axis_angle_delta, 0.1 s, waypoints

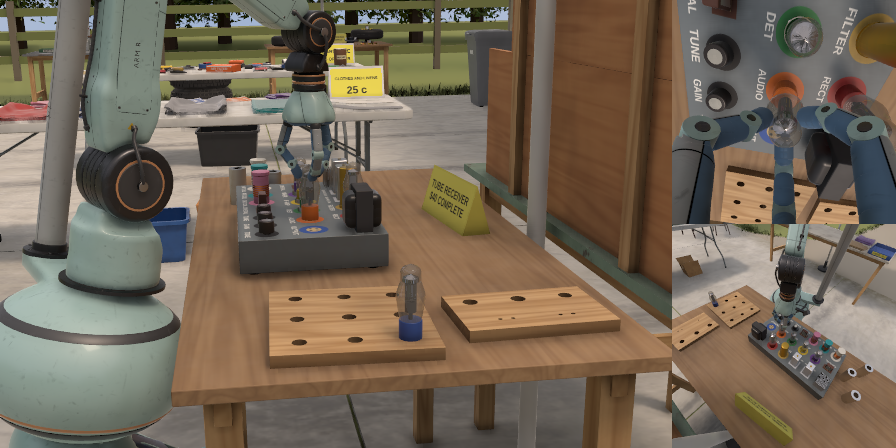R 317 39 156, -2 1 -100, 75 -67 -2, 24, tips 0 -19 145, 18 11 145, -17 10 145. Base. Camera -421 -1279 459, 50 83 -26, 85 -52 -2

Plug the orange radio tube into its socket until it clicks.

position: 0.0 0.0 -1.3; rotation: -0.97 -0.23 0.00 0.9; gripper: 0.9; thumb: 0.0 2.6 -1.6; index: -3.1 -1.8 -2.3; middle: 3.1 -1.8 -2.4
base: 0.0 0.0 0.0
